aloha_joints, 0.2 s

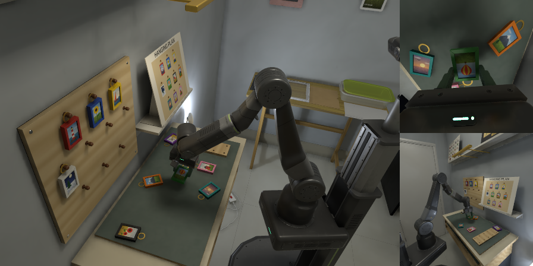R joints 8 35 93 -12 48 -65, 525 -161 87, 5 -16 -99, 91 -40 11, 57. Torso joints 419. Base. Camera 574 741 953, -10 -80 -59, -100 8 6
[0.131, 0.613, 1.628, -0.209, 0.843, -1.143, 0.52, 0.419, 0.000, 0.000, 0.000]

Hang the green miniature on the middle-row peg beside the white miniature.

[0.057, 0.582, 1.644, -0.343, 0.834, -1.115, 0.42, 0.419, 0.000, 0.000, 0.000]
